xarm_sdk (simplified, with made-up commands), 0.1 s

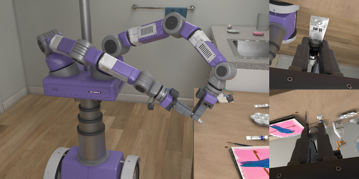R 283 540 118, -6 82 -57, -100 -3 7, 16. L 281 573 103, 4 -44 -90, 100 7 0, 22. Camera 1357 522 667, -90 -17 -39, -19 98 0
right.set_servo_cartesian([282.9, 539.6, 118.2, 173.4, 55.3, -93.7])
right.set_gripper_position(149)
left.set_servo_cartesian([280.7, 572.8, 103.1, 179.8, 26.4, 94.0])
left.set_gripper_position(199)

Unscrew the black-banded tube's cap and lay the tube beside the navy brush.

right.set_servo_cartesian([282.9, 539.6, 118.2, 211.1, 49.0, -47.3])
right.set_gripper_position(2)
left.set_servo_cartesian([280.3, 573.1, 103.4, 179.9, 26.4, 94.1])
left.set_gripper_position(176)
